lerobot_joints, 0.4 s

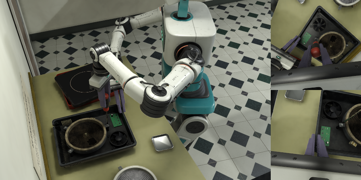R joints 72 2 -90 88 -95 62 -28, 337 187 56, -18 47 -87, 93 36 1, 8. L joints 111 63 -100 115 -77 94 -152, 398 285 210, 0 0 -100, 40 92 0, 27. Torso joints 364. Base. Camera 248 1107 1035, 2 -74 -68, -100 -3 0
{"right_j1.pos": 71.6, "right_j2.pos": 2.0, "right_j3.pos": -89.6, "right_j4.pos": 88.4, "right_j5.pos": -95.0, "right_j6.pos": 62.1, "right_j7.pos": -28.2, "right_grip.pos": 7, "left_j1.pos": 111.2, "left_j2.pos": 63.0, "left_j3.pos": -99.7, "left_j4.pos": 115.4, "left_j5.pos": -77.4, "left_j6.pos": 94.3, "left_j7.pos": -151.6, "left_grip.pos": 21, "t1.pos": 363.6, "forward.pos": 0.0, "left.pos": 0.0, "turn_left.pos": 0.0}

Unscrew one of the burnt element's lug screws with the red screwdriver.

{"right_j1.pos": 71.7, "right_j2.pos": 1.6, "right_j3.pos": -89.6, "right_j4.pos": 87.8, "right_j5.pos": -94.1, "right_j6.pos": 62.9, "right_j7.pos": -29.2, "right_grip.pos": 4, "left_j1.pos": 110.0, "left_j2.pos": 62.6, "left_j3.pos": -100.1, "left_j4.pos": 115.5, "left_j5.pos": -78.6, "left_j6.pos": 93.3, "left_j7.pos": -151.3, "left_grip.pos": 0, "t1.pos": 363.6, "forward.pos": 0.0, "left.pos": 0.0, "turn_left.pos": 0.0}
